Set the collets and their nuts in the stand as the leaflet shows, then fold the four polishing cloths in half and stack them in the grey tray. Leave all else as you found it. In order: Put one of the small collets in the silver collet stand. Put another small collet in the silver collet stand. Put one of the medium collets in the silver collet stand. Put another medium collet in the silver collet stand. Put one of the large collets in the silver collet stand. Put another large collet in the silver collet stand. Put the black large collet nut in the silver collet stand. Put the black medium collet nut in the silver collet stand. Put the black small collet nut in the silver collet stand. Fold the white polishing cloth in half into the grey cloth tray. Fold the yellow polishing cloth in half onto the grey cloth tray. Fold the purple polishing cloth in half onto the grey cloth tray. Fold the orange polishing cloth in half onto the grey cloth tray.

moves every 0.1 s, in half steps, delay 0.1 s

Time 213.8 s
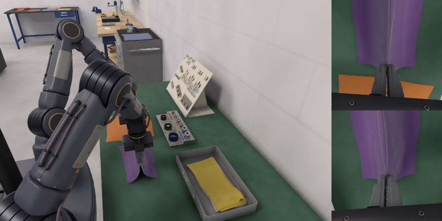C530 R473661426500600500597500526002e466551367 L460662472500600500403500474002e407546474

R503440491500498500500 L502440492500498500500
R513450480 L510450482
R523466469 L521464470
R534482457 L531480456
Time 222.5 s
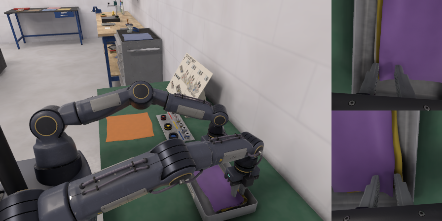C530 R566672395500600500595500533023e502592353 L551672441500600500405500468025e474595448

R466438503 L467440504
R443460508 L445460507
R424480511500502500500 L428480510500502500500e452444559
R412490511 L416490514
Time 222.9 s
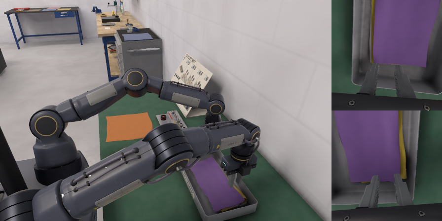C530 R558661397501600500595499532023e497576349 L543661441500600500405500468025e466582457

R408496512500502500500 L412496514500502500500
R409498513501502502500 L412496514500502500500
R410496512501502502500 L413496513
R409496511 L412496514500502500500
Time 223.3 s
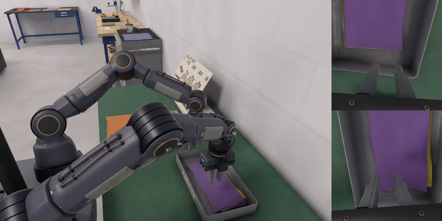C530 R539660399501600501595499530023e491563347 L525660445501600501405501470025e454570467

R417496511500502500500 L420496513498504501500
R430496509 L431498511
R447498506498502501500 L448498507
R462498503 L463498505
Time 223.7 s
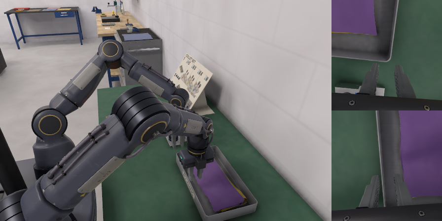C530 R523660402501600501596499529023e485557348 L510660447501600500404501471025e444563471

R479498501501502502500 L481498500
hold
hold
hold
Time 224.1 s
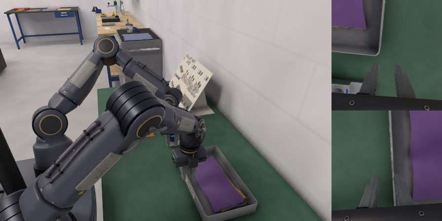C530 R520660402500600501596499528023e484556348 L506660448500600500404500471025e442562471

hold
hold
hold
L499496498
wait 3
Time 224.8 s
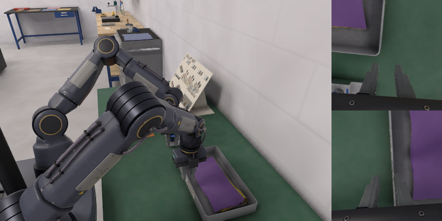C530 R520660402500600501596500528023e484556348 L506660448500600500404500471025e442562471

B500503500
B500512500
B500526500
B501539500
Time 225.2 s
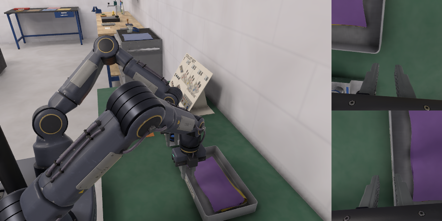C530 R519660406500600501596500528023e483556353 L505660452500600500404500471025e441562476

B501550500
B501557500
B500563500
B500565500
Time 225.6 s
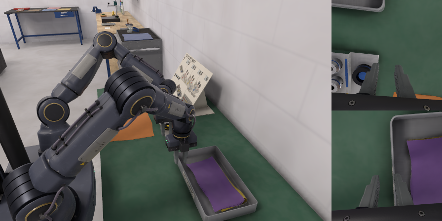C530 R512660429500600501596500528023e476556375 L499660475500600500404500471025e435562499

B500561500
L500498496 B501557500
B501548500
B500537500
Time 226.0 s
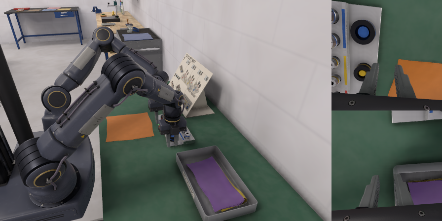C530 R505660452500600500596500528023e470556398 L492660498500600499404500471025e428562521

B500524500
B500510501
hold
hold
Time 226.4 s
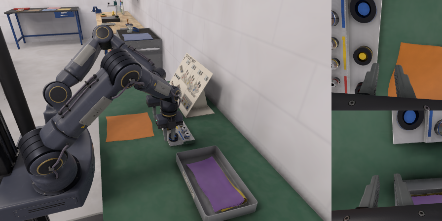C530 R503660458500600501596500528023e468556404 L490660504500600500404500471025e426562527

hold
hold
hold
hold
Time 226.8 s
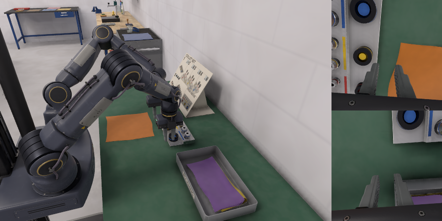C530 R503660458500600500596500528023e468556404 L490660504500600500404500471025e426562527

hold
R482502509500500500521 L483502511500500500519
R465504523500502500500 L466504524500502500500
R441508538500504500500 L445508540500504500500
R429508548500504500500 L436510548500504500500
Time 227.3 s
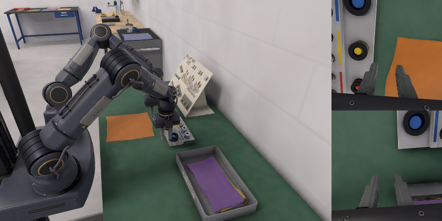C530 R499661461500600500596500527023e467555406 L486661507500600500404500472036e423561529

R419512555500504500500 L426512555500504500500
R420512554500504500500 L426512555500506500500
R421512551500504500500 L426512555
R424510551500504500500 L429510555501504502500
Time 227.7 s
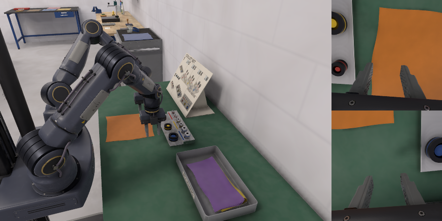C530 R481664474500600500597500524044e460555417 L469664520500600499403500476044e409556534

R419512552500504500500 L427510556501504502500
R422512552501504502500 L428512554500506500500
R422516552501504502500 L429516553
R427520549502504499500 L434522549502504499500
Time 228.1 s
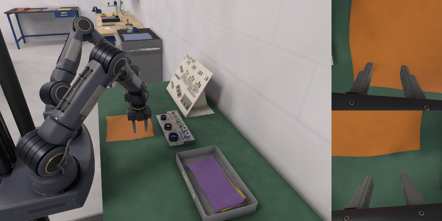C530 R464667486500600500598500521044e453556428 L454667532500600499402500479044e397553536

R437530543 L443530544
R451536534 L453536535
R467532526 L467532523e490520521
R478524517 L478524514
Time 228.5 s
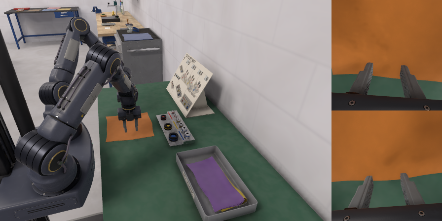C530 R453674494501600500598499520044e447561437 L444674540500600500402500480044e393555539

R488512508 L488510508
hold
hold
hold
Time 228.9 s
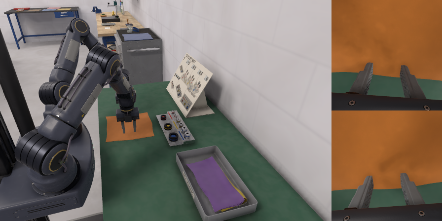C530 R452676495501600500598499520044e447562438 L443676541500600500402501480044e392556540

hold
hold
hold
R501498497
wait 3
R499504498 L498504497
R499508498 L498508497
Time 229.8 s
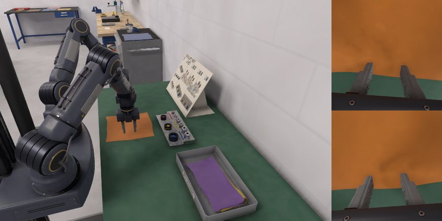C530 R452675495500600500598499520044e447562438 L443676542500600500402501480044e392556541

R499514498 L499514498
R499518498498500501500 L497516499500498500500
R497520499 L497516499
R497516499 L497514499
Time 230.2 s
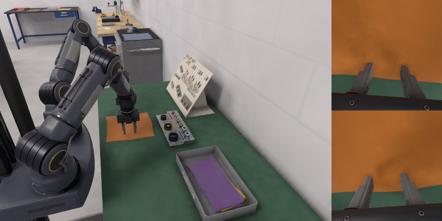C530 R452679495500600499598500520044e447565440 L442679542500600500402500479044e394559542

R499512498 L498512497501500502500
R499508498 L498508497
L499502498
hold
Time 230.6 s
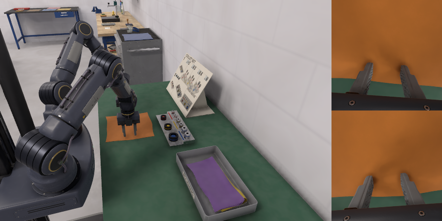C530 R452682495500600499598500520044e447566441 L442682542499600500402499479044e395560543

hold
hold
R499500498 L499500498
R499502498 L499502498
R499504498 L498504497
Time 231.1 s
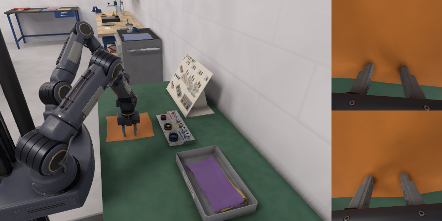C530 R452682495500600499598500520044e447567441 L442682542499600500402500479044e396560543

R499506498 L498504497
R499506498
hold
hold
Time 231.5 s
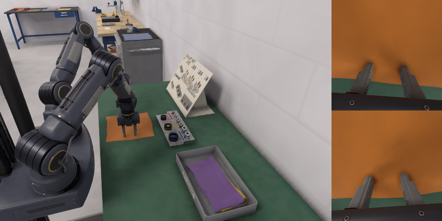C530 R452682495500600499598500520044e447567442 L442682542500600501402500479044e396560543

L498504497
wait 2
R501506497501498502490 L498504497498500501490
R499504498501498502490 L498504497498500501490
R499504498502500499490 L498504497498500501490
R498504497500500500490
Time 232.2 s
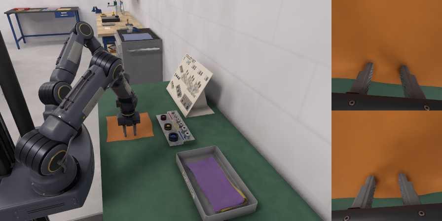C530 R452682496500600500598500521035e448567441 L442682542500600500402500479041e396560543

R498504497500500500490 L498504497500500500490
R500504496500500500490 L496502498500500500490
R498504497500500500490 L496504498498500501490
R498506497500500500490 L498504497498500501490
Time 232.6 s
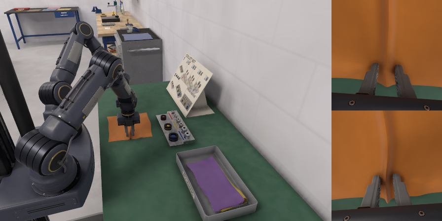C530 R452682496500600500598500521017e448567441 L442682542500600500402500479024e395560543

R498506497500500500491 L498502497500500500490
R498504497500500500494 L496504498500500500491
L496504498500500500493
hold
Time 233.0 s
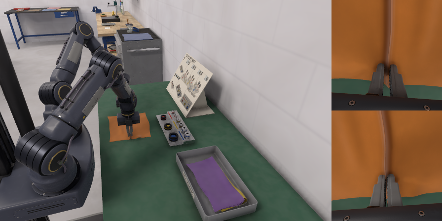C530 R452682496500600500598500521003e448567441 L442682542500600500402500479007e395560543

R500506496
L498502497
hold
R500504496 L498504497500500500495
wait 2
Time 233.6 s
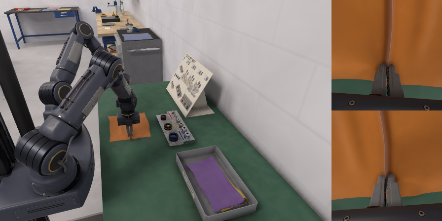C530 R452682496500600500598500521003e448567441 L442682542500600500402500479002e396560543

R500506496
hold
hold
hold
R500504496
hold
R500506496
hold
hold
hold
R500504496
hold
R500506496
L498502497
hold
L498504497
R500504496
hold
hold
R500506496
hold
hold
hold
hold
R500504496
hold
R500506496
hold
hold
hold
hold
R500504496
hold
R500506496
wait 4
R500504496
hold
R500506496
L498502497
hold
hold
R500492496 L498488497
R500474496 L498472497
R498450497 L498450497
R498434497 L499434498
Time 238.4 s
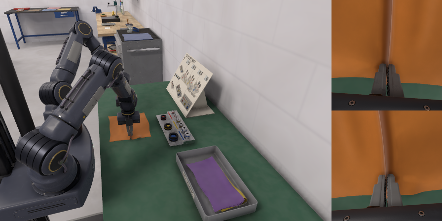C530 R452679495500600500598500521003e447564439 L442678542500600500402500479002e393557541

R498428497 L499428498498498501500
R498430497500498500500 L499430498
R499430498 L499432498
R499430498 L499430498
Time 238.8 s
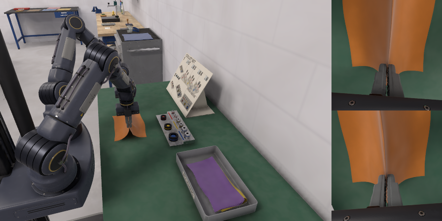C530 R452666495500600500598500521003e446558435 L442666542500600499402500478002e388551536

R500430496 L500432496
R502436492 L502436492
R510448482 L508448483
R517464468500498500500 L515462471500498500500
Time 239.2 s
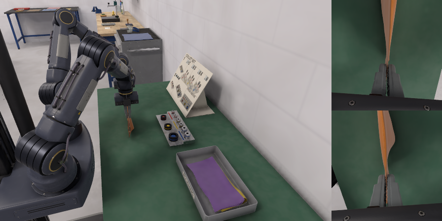C530 R453650495500600500598500522003e445550427 L443650541500600499402500478002e382543527

R527480454 L522478457
R533492443500498500500 L526490445501498502500
R537498438 L529498438501498502500
R535498437499496498500 L533498436500496500500
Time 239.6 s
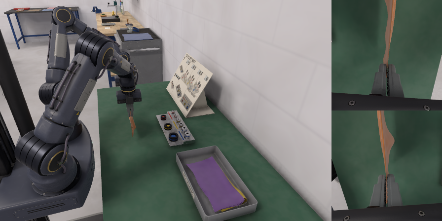C530 R458647487500600500597500523003e447547420 L447646533499600499403499477002e384542526

R535498437 L533498436
R537498436500496500500 L531498437500496500500
R537500436 L530498436e533512507
R535500437498498501500 L532500435500498500500
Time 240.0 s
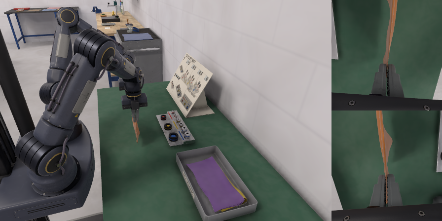C530 R467646473500600501597500525003e451543408 L455646519499600499403499474002e392543527

R535498437497498499500 L533500436502496499500
R537498438499496498500 L532498439
R537498438 L531496437499498498500
R537498438500498500500 L531498437499498498500
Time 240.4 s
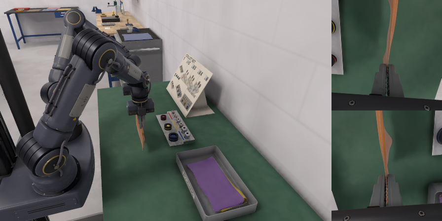C530 R475646460500600500596500527003e453541399 L462646506499600500404499473002e400545526

R535498437500498500500 L530498436500496500500
R535498437500496500500 L533498436
R535498440 L532498439500498500500
R535498440499498498500 L530500440500498500500
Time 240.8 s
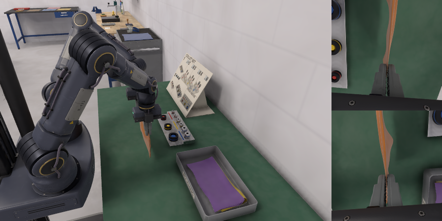C530 R482646447500600500596500530003e454540390 L469646493499600500404499471002e410548524

R531500444 L526498445500496500500
R528498451500498500500 L522498450
R521498463 L517498463
R514498474500498500500 L512498474
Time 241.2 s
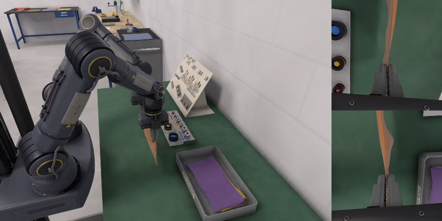C530 R489646436500600500595500531003e454540384 L474646482499600500405499469002e418550520

R506498487 L506498487
L500500496
hold
hold
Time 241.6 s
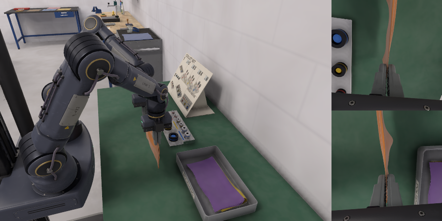C530 R491646434500600500595500531003e454540383 L476646479499600500405499469002e420550519

hold
hold
R498500501 L498498501
hold
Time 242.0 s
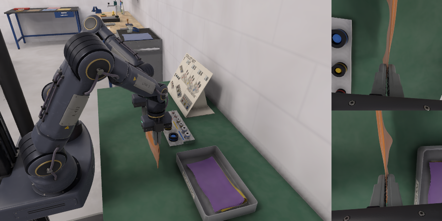C530 R490646434500600500595500531003e454540383 L476646479499600500405499469002e420550519

hold
hold
B500497500
B500488500
B500474500
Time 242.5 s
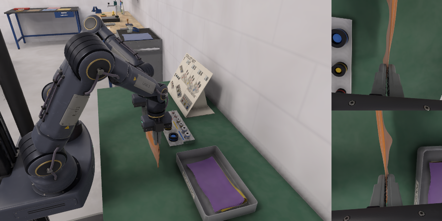C530 R491646434500600500595500531003e455540381 L476646479499600499405499469002e420550518

B500461500
L500498493 B500449500
B501442500
L498500501500498500500 B501437500
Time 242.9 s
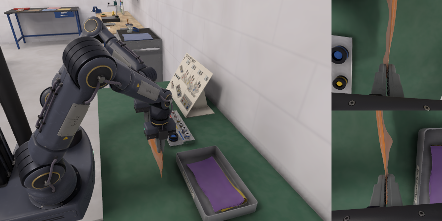C530 R495646420500600500595500531003e459540368 L480646465499600500405499469002e424550505

B500437500
B500439500
L496498500 B500444500
Le502506506 B500453500
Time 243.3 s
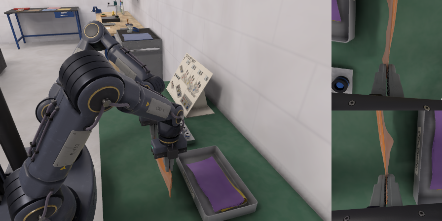C530 R503646395500600500595500531003e467540343 L488646440499600499405499468002e432550480

B500465500
B500478500
hold
hold
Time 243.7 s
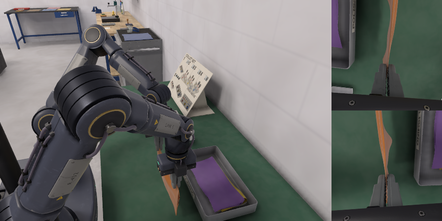C530 R508646379500600501595500531003e471540328 L493646424499600500405499468002e436551465

hold
hold
hold
hold
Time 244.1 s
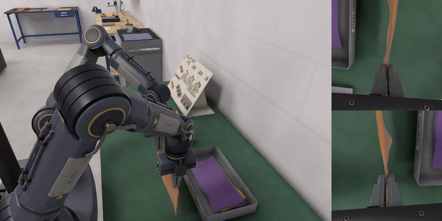C530 R507646380500600500595500531003e471540328 L493646425499600499405499468002e436551466

hold
hold
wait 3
R508500502 L508500502
R519500504 L519500504
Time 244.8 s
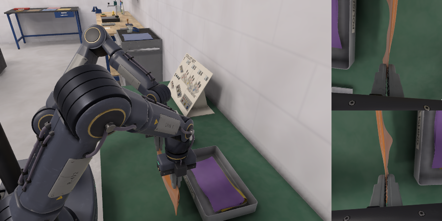C530 R507646380500600500595500531003e472541328 L493646425499600499405499468002e437551466

R533502507 L533502507
R541502509 L541504509
R544502510 L544504510
R548502512 L545502511
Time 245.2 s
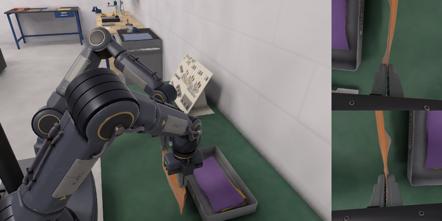C530 R515647382500600500595500531003e476544331 L501647427499600499405499468002e442555465

R545502511 L545502511
R545502511499498498500 L547502510
R545502511 L544504510502500499500
R545502511 L544504510
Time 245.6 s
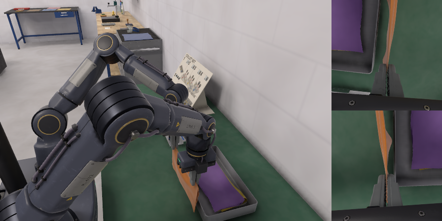C530 R524647384500600500595500532003e480547334 L509647429499600499405499468002e447558465

R543506511 L544508510501500497500
R543512511 L541512509
R540520510 L540520510
R537524510 L535526511
